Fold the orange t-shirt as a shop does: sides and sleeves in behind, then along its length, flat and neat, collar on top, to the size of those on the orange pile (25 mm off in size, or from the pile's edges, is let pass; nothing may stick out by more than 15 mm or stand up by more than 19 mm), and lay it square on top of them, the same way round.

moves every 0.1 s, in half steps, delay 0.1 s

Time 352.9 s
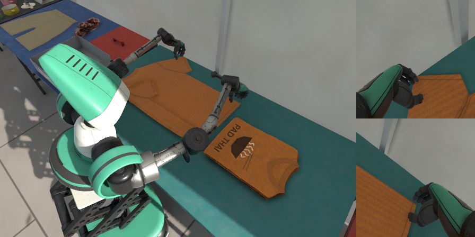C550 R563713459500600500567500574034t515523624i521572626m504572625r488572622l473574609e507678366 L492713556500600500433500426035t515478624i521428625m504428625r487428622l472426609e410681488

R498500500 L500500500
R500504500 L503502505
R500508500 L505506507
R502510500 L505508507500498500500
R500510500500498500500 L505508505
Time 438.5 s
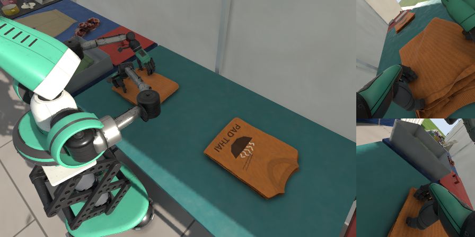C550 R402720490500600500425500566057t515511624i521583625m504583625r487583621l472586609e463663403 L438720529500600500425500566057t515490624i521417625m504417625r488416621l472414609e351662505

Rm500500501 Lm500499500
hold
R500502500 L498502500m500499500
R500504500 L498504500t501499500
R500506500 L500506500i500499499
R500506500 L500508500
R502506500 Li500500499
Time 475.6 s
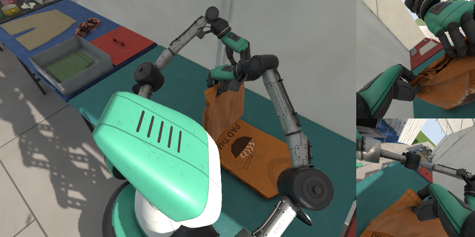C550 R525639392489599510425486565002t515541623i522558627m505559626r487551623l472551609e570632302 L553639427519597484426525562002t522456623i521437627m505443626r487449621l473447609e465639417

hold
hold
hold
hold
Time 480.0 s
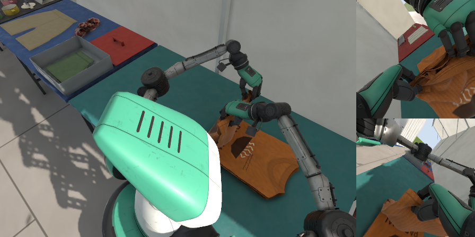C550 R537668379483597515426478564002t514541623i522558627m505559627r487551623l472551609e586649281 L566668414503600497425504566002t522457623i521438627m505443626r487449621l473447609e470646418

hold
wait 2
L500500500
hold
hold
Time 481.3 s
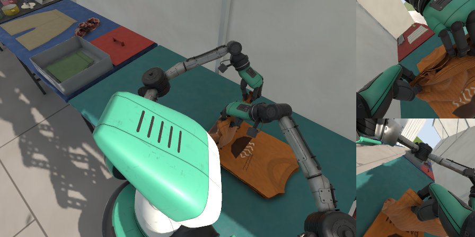C550 R538669379483597515426477564002t514541623i522558627m505559627r487551623l472551609e586650280 L567669414502600498425503566002t522457623i521438627m505443626r487449621l473447609e472646417

R521508481502500502500 L521506481
R521510481502500502500 L523508479503498505500e521490493
R525510479502500502500 L525510479503498505500
R525514477504500503500 L527510478505500505500
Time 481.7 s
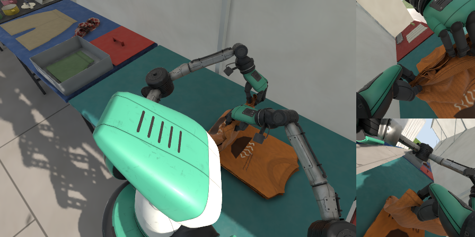C550 R542671375481597516427475564002t514542623i522558627m505559627r487551623l472551609e588653276 L571671410500600500424500565002t522457623i521438627m505443626r487449621l473447609e476646416

R528516474504500503500 L528514476505500505500
R530516474504500503500 L530514474505500505500
R530516474501500504500 L530516474505500505500
R530518474501500504500 L530518474505500505500
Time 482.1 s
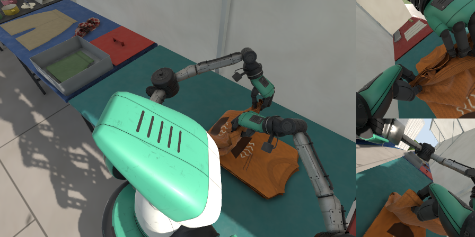C550 R548674371480596519428472563002t514542623i522558627m505559627r487551623l472551609e589657269 L576674406496600503425495565002t522457623i521438627m505443626r487449621l473447609e482645414

R530520474502500502500 L530520474505500505500
R528522474504500503500e503512466 L530520474505500505500
R528522474 L530520474505500507500
R528524474502500502500 L528522476505498507500
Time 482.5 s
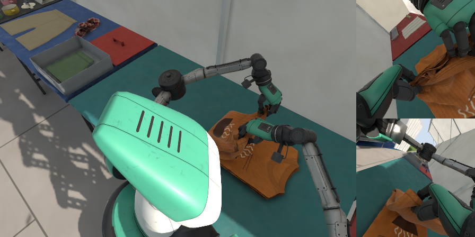C550 R554678366477595520428469563002t514542622i522558627m505559627r487551623l472551609e590660262 L582678400492599507425490565002t522457623i521438627m505443626r487449621l473447609e488645411

R528524476502498502500 L528524476505498505500
R525524477501498504500 L527524478505500505500
R523524477502500502500 L525522477503500505500e531496480
R523524479502500502500 L523522479503500505500
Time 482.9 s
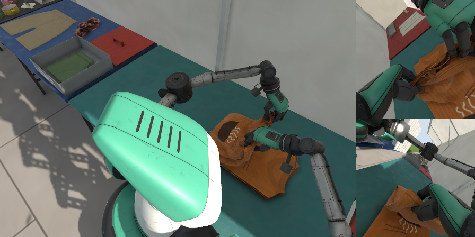C550 R559683361475594522428467562002t514542622i522558627m505559627r487551623l472551609e590664257 L588683396488599511425484564002t522457623i521438627m505443626r487449621l473447609e495645407

R521522481502500502500 L521520481505500505500
R519520482502500502500 L519518482
R516518484 L516518486504500503500
R514516486502500502500 L514516488504500503500
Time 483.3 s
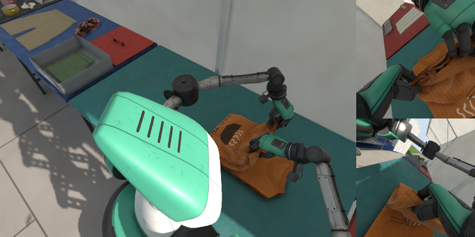C550 R564687357473594523429465561002t514542622i522558627m505559627r487551623l472551609e590667252 L592687392485598513426480564002t522457623i521438627m505444626r487449621l473447609e501645403

R512514488 L512514489
L507508493502500502500
hold
hold
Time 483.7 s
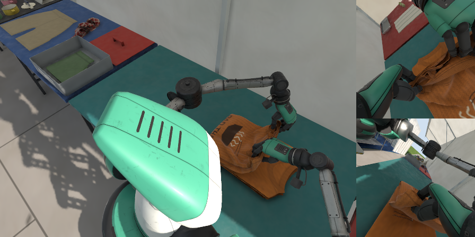C550 R566691355472593524430464561002t514542622i522558627m505559627r487551623l472551609e589669249 L595690390483597515426478564002t522457623i521438627m505444626r487449621l473447609e504646400

hold
hold
hold
hold
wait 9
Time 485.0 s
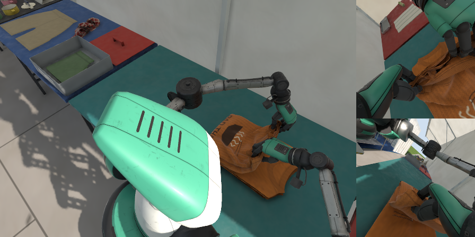C550 R566690355472593524430464561002t514542622i522558627m505559627r487551623l472551609e589669250 L595690390483597515426477564002t522457623i521438627m505444626r487449621l473447609e504646400

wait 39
R505504497 L505504497
R507510493502500500500 L509510493502500502500
R512516489 L512516489
R512516488502500502500e498502486 L514516488503500505500
R514518486 L514518486
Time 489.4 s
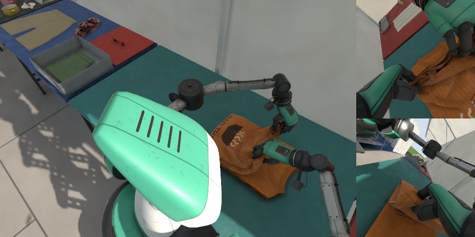C550 R567692354472593525430463561002t515542622i522558627m505559627r487551623l472551609e589670248 L596692389482597516427476564002t522457623i521438627m505444626r487449621l473447609e506647398

R516520484502500502500 L516520484504500503500
R516524484 L518522484504500503500
R518524484502500502500 L518524484503500505500
R518524484 L518524484503500505500
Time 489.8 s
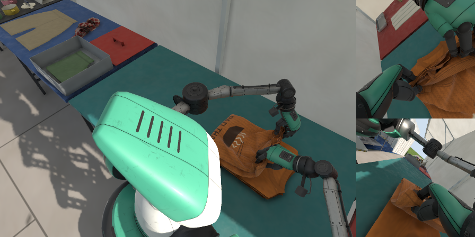C550 R571696351471592525430461560002t514542622i522558627m505559627r487551623l472551609e588671246 L599696386480596518427473563002t522458623i521438627m505444625r487449621l473447609e510648394

R519524482502500502500 L518524484503500505500
R516522484 L518522484504500503500
R514522484502500500500 L518522484504500503500
R514520486502500500500 L516520486504500503500
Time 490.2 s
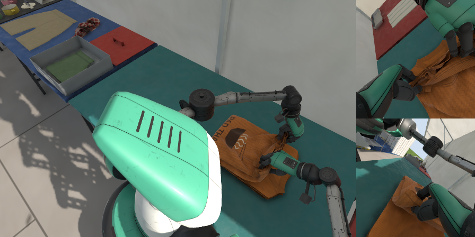C550 R574701348469591526431460560002t514542622i522558627m505559627r487551623l472551609e587673243 L603701383477595520428470563002t522458623i521438627m505444625r487449621l473447609e515650387

R514518488502500502500 L514518488504498503500
R512514489 L512514489504498503500
R509512491 L509510491
R505508495 L505506495
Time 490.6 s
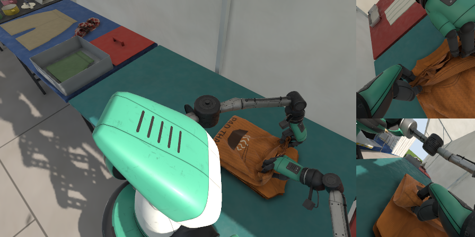C550 R577705346468591528431458559002t514542622i522558627m505559627r487551623l472551609e586675241 L606705380475594522428467561002t522458623i521438627m505444625r487449621l473447609e520652381

L502502498
hold
hold
hold
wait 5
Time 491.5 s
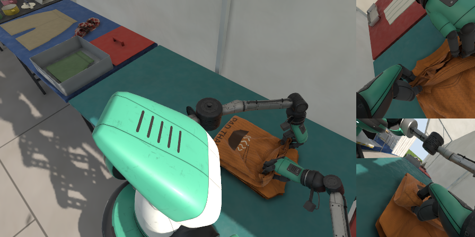C550 R578706345468591528431458559002t515542622i522558627m505559627r487551623l472551609e586675241 L606706380475594522428466561002t522458623i521438627m505444625r487449621l473447609e521652379

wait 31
R495490503 L495492505
R491482509 L490484511498500500500
R486476514498500498500 L486478514498500498500
R484476516e505488509 L484476514497500495500
R481474518498500498500e507484511 L484474516
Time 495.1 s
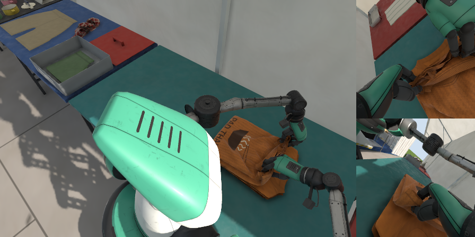C550 R576703347469591527431459560002t514542622i522558627m505559627r487551623l472551609e587674242 L605704381475595521428467562002t522458623i521438627m505444625r487449621l473447609e519651382

R481472518498500498500 L481472518496500497500
R481470518498500498500 L481470518496502497500e474482531
R479468519498500498500 L479468521497500495500
R477468521498500498500 L477468521497500495500
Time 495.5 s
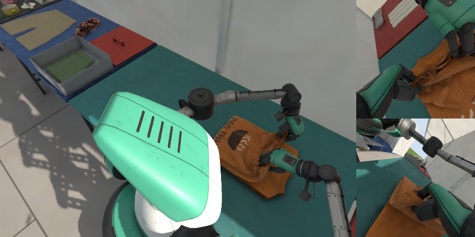C550 R573698350470592526431461560002t514542622i522558627m505559627r487551623l472551609e588672245 L602698385478596519428471563002t522458623i521438627m505444625r487449621l473447609e514649390

R477466523498500498500 L475466523495500495500
R477464523498500498500 L475464523495500495500
R475462523498500498500 L474464525495500495500
R472462524496500497500 L472464524495500495500
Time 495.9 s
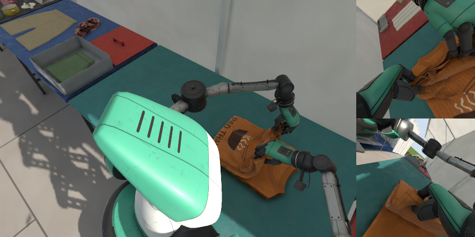C550 R568692355472593524430463561002t514542622i522558627m505559627r487551623l472551609e589669249 L597692389481597516427475563002t522458623i521438627m505444625r487449621l473447609e507646397

R470462526497500495500 L472462526495500495500
R470460526e504472529 L470460526495500495500
R468460526499502496500 L468460526495500493500
R468458528496500497500 L468458526493500493500
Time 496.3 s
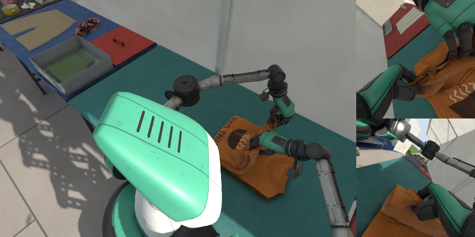C550 R563684360474594522429466562002t514542622i522558627m505559627r487551622l472551609e590665255 L592684394485598513426480564002t522457623i521438627m505444626r487449621l473447609e501644403

R468458528496500497500 L468458528493500493500
R468456530497500495500 L468458530493500493500
R466456530 L466458530493500493500
R464456529499500496500 L464458529493500493500e459492520
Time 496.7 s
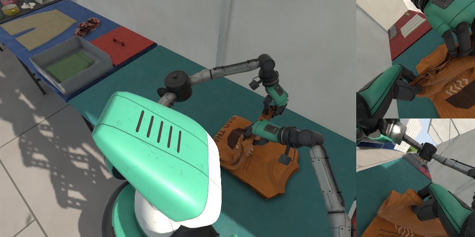C550 R557676365477595520428470563002t514542622i522558627m505559627r487551622l472551609e590660262 L585676400491599508425487565002t522457623i521438627m505444626r487449621l473447609e493643408

R466458528497500495500e495464538 L464458529493500491500e461488521
R466460530497500495500 L463460531493500493500
R463458531497500495500 L465458532493500493500
R461462531 L463464531493500493500
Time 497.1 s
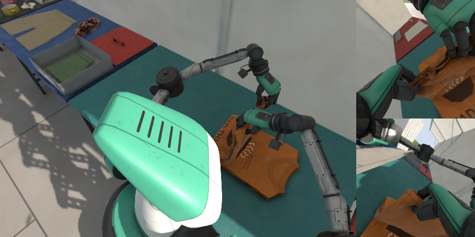C550 R550667371480596518427473563002t514542622i522558627m505559627r487551622l472551609e589653271 L578667406496600504425495566002t522457623i521438627m505443626r487449621l473447609e485641412

R464460529497500495500 L463462531491500493500
R464458529 L463460531493500493500l500501500
R463456531499500496500 L463458531493500493500
R463458531496502497500 L463460531493500491500
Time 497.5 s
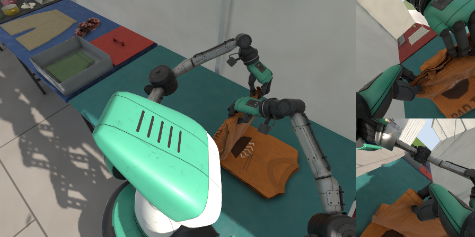C550 R542660377483597515426477564002t514542623i522558627m505559627r487551622l472551609e586647280 L571660412502600498425502566002t522457623i521438627m505443626r487449621l473447609e478641415

R464460529497502495500e476462539 L463460531493500491500
R464464529497500495500e475462535 L464464529493500493500m500513493
R464468529e472464539 L464468529493500493500
R466474530498500498500 L464476529495500493500
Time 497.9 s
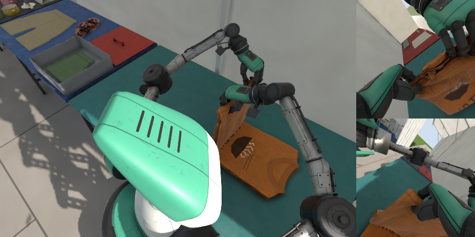C550 R535652383485598513426481565002t514542623i522558627m505559627r487551622l472551609e581639288 L564652418508600494425510566001t522457623i521438627m504443626r487449621l473448609e473641416

R466480530499500496500 L466480530495500493500
R466488528499500496500 L466488528495500495500
R468494528498500498500 L468494528495500495500e477500505
R470498526 L468498528e473500502
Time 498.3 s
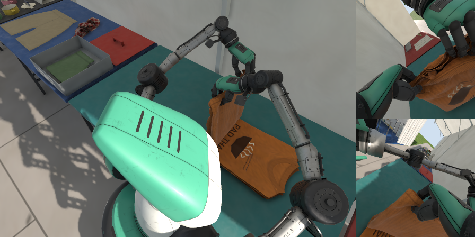C550 R528648389487599511426483565002t514542623i522558627m505559627r487551622l472551609e576635296 L557648424512599490426516565001t522457623i521437627m503443626r487449621l473448609e468641417

R470500526 L470500526496500497500
R470498524500500498500 L470500524496500497500
R471502522e477486521 L470504524
R473502522e478476515 L473504522498498498500
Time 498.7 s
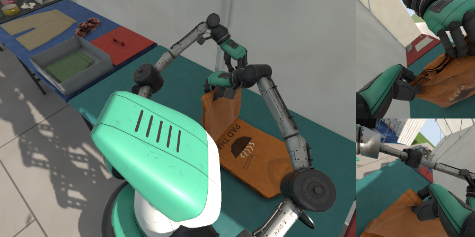C550 R522648395488599510425484565002t514542623i522558627m505559627r487551622l472551609e571633301 L551648430514598487426519565001t522457623i521437627m503443626r487449621l473448609e464642418

R475504521e478474515 L475506521498500498500
R477504519 L477506519498500498500
R480502515500500498500e478482513 L479502517498500498500
R487506508 L486504510
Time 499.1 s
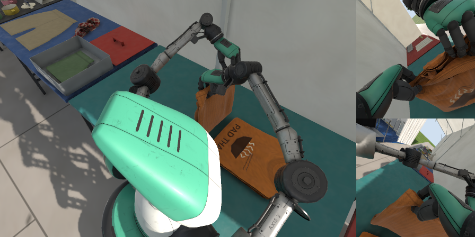C550 R517649399488599510425485565002t514542623i522558627m505559627r487551622l472551609e566629304 L546649434516598486427521564001t522457623i521437627m503443626r487449621l473448609e460643419

hold
hold
hold
hold
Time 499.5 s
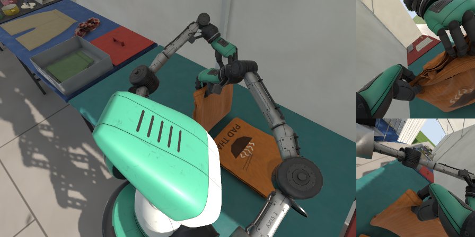C550 R516650401489599510425486565002t514542623i522558627m505559627r487551622l472551609e564628305 L545650436516598485427522564001t522457623i521437627m503443626r487449621l473448609e459644419

hold
hold
hold
R500498500 L498498498
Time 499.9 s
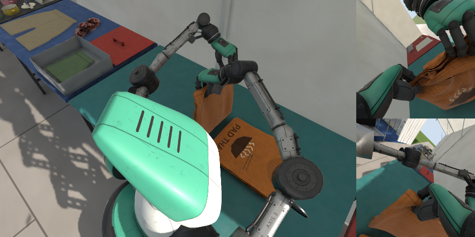C550 R516650401489599510425485565002t514542623i522558627m505559627r487551622l472551609e565628305 L545650436516598485427522564001t522457623i521437627m503443626r487449621l473448609e459644419

hold
hold
hold
hold
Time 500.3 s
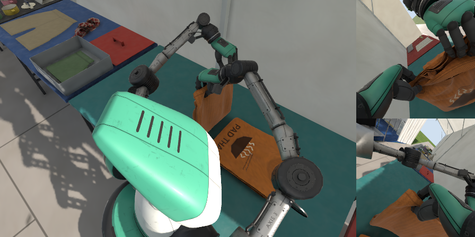C550 R516650401489599510425485565002t514542623i522558627m505559627r487551622l472551609e564628305 L544650435516598486427522564001t522457623i521437627m503443626r487449621l473448609e459644419

hold
hold
hold
R503506496 L503506496
R505514493e510498489 L505514493
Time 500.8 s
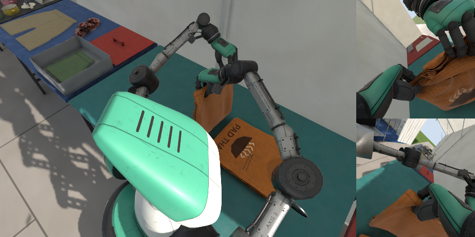C550 R516650401489599510425485565002t514542623i522558627m505559627r487551622l472551609e564628305 L544650436516598486427522564001t522457623i521437627m503443626r487449621l473448609e459644419

R507520491e512498489 L507520491
R507520491500500502500 L509520491502498502500
R510522489 L510520489
R510524487 L510522487502500502500
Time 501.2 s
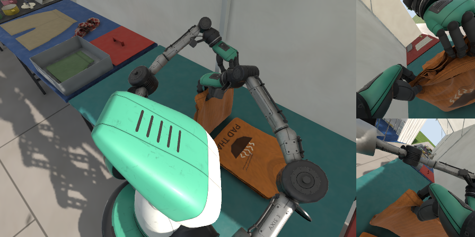C550 R517654399489599510425485565002t514542623i522558627m505559627r487551622l472551609e567628303 L546654434516598486426521564001t522457623i521437627m503443626r487449621l473448609e458645419

R514522488 L512522486502500502500
R514522486502500502500 L516522486504500503500
R516522484 L519522482504500503500
R519522480502500502500 L519522480503500505500
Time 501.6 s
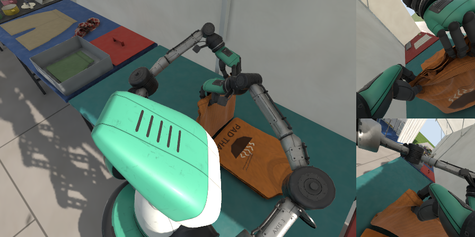C550 R520659396487599511426484565002t514542623i522558627m505559627r487551622l472551609e571631300 L549659431514598488426518564001t522457623i521437627m503443626r487449621l473448609e458647419

R523520481 L521520479503500505500
R523522479502500502500e524512473 L523520479503500505500e510496499
R525522477502500502500e525512469 L527520478505500505500
R528522474502500502500e527518465 L528520476505500505500
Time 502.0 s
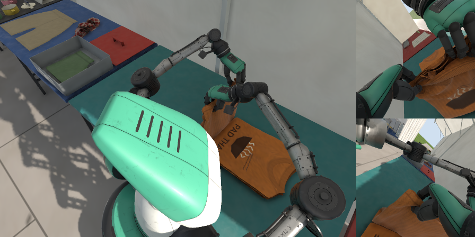C550 R524663393486598512426482565002t514542623i522558627m505559627r487550622l472551609e576634296 L553663427510599491425514565001t522457623i521437627m503443626r487449621l473448609e460647419

R530522474502500502500e525518467 L530520474505500505500
R530524474502500502500 L530522474505500505500
R530522474502500502500 L532522474505500505500
R530524472502500502500 L532524472505498505500
